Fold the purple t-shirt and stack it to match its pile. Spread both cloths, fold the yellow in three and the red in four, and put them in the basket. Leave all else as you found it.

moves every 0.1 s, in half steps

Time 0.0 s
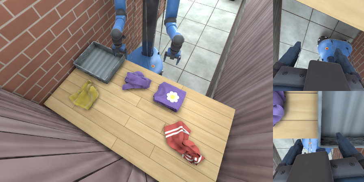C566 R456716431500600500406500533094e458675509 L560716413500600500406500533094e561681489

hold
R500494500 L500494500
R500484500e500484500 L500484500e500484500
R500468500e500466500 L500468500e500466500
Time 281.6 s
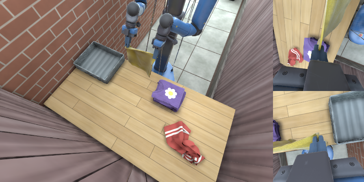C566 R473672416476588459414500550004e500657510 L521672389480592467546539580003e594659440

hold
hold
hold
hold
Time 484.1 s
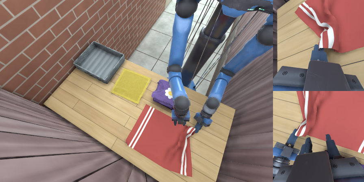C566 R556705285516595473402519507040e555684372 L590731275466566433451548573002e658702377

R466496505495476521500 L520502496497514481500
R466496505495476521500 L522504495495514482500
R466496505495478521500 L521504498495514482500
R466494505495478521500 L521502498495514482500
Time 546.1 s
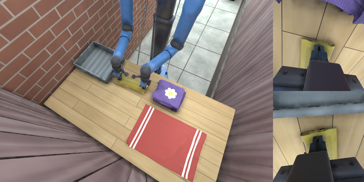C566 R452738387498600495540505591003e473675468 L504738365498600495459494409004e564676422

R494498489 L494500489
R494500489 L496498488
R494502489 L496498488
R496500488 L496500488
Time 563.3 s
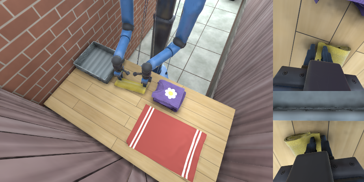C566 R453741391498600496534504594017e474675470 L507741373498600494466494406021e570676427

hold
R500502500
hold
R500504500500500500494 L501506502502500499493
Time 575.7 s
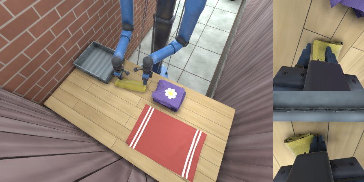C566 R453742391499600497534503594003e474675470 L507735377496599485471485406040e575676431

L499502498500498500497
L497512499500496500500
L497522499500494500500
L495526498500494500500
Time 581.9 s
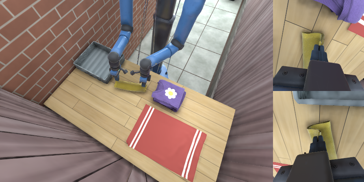C566 R449723377495599484531517594002e472674463 L502723362496599485473484405003e564676423

R493496474505500497500 L493496474506500499500
R493496474506500499500 L493496474506500499500
R493496474506500499500 L493496474505500497500
R494496476505500497500 L494494476506500499500
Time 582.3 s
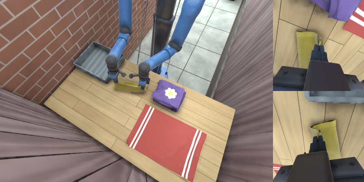C566 R448722372496599488531512594002e470672455 L501722357497599488473488405003e559675417

R495498478505500497500 L495498478506500499500
R495500478506500499500 L495502478506502499500
R495502478504500500500 L495502478505500497500
R493504479504500500500 L493504479505500497500
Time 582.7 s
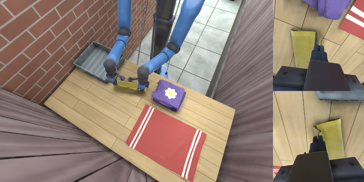C566 R446722366498600493531507595002e468669447 L499722351499600493472493404003e555674412

R493506479506500499500 L493504479506500499500
R494504480505500497500 L494504480506500499500
R498502488 L498502488
hold
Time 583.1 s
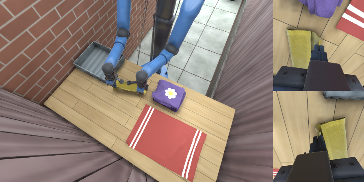C566 R445723362499600497531504595002e466666442 L498723347500600497472497404003e552672408

hold
hold
hold
hold
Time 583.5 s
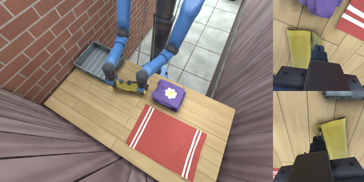C566 R445723362499600496531504595002e466666442 L498723347500600497472497404003e552672408

R497498499
hold
hold
hold
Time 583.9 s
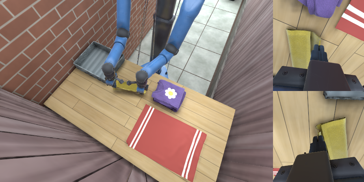C566 R445723362499600496531504595002e466666442 L498723347500600497472497404003e552672408

hold
hold
R503500505498498501500 L503500510498498501500
R507500512495494503500 L508500519494498501500
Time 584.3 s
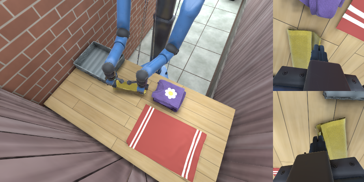C566 R445723363499600495530505595002e466667442 L499723348499600496473496404003e553673409

R508500514492494502500 L510500522492496502500
R508500514492494502500 L510498522492496502500
R508498514492494502500 L509498520492496502500
R508500514492494502500 L509500520492496502500
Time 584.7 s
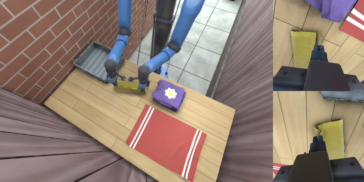C566 R447723366497599490526511596002e468670449 L500723353498599490475490404003e557675415

R507502512492494502500 L509500520494496501500
R507502512492496502500 L509500520492496502500
R507504517492498502500 L510502522490498503500
R505506522490498503500 L506506524488500504500
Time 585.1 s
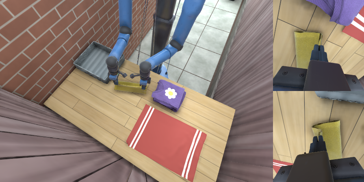C566 R448724369496598482522518596002e470672456 L502723358496598483478482404003e563676421

R504508525488500504500 L504508525488500502500
R505510527488500502500 L504510525488500502500
R504510525488500502500 L506510524488500502500
R503510523488500502500 L506510524488500502500
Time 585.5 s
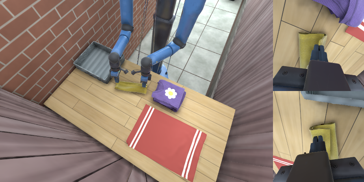C566 R449726375494596473522527594001e473675466 L504726363495596474478473406003e569676427

R504512520489500501495 L504512520490500503500
R505514518492500502500 L504512516490500503500
L502508508
R501502502498500501500
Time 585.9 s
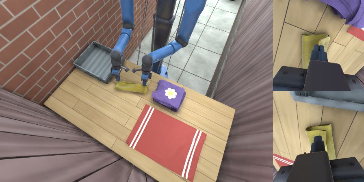C566 R450728378493595469521532592000e474676473 L504728366493595468479468408003e574676430

L500500500
hold
L500500500
L500504504496500502500
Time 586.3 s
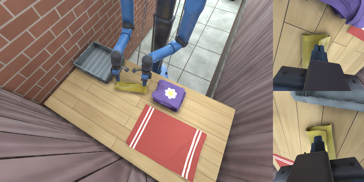C566 R450728377493595468521532592000e474676473 L504728366493595468479468408003e574676430

L504512512492500502500
L506516515489500501500
L503518514490500503500
L502520512492500502500
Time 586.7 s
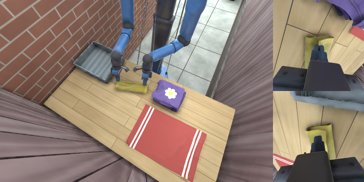C566 R450728378493595468521532592000e474676473 L505732369492592462479461410003e578676432

L501520511492500502500
L503518510492500502500
L503518510494500501500
L502512508496500500500
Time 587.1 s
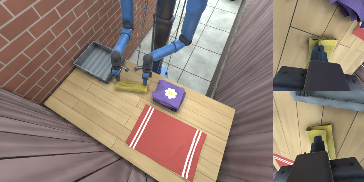C566 R450728377493595468521532592000e474676473 L505736371491590458480457412003e581675433

hold
hold
L500498500500500500527
hold
L500496500502500499500
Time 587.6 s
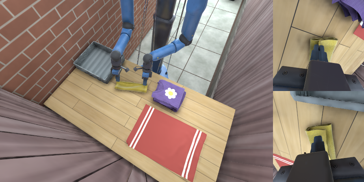C566 R450728377493595468521532592000e474676473 L505736372491590458479457412003e581675433

hold
L501496502503500501500
L501496502
L501496502
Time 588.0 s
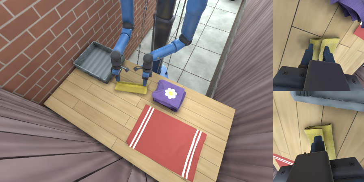C566 R450728377493595468521532592000e474676473 L506735372491591459479458412030e581675433

L501496502502500499500
hold
R500498500500500500540 L500494500502500499510
R501492502 L499484503504500498500
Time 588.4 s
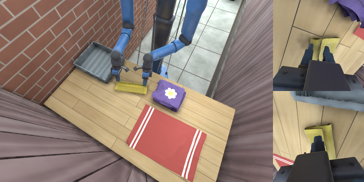C566 R450727377493595468521532592000e474676473 L506734372492592461479460411030e581675433

R499484503 L501472506504500500500
R500480504502500499500 L502468508506500499500
R502480504 L502468508506500499500
R501480502502500499500 L501468506506500499500
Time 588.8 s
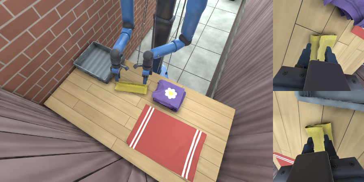C566 R450723378493595469521532592037e474676473 L506727374492593464479464409040e581675433

R499482503 L501472506506500499500
R498488501 L500482504
hold
hold
hold
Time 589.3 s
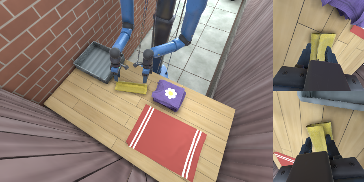C566 R450721378494595470521531593040e474676473 L506724374492594467479466409040e580675433

R501514493510500497526 L497510486512500496526
R500526484520500496500 L495520469524498494500
R499530478525500496500 L493524461527498495500
R498530476525500496500 L491524462527500495500
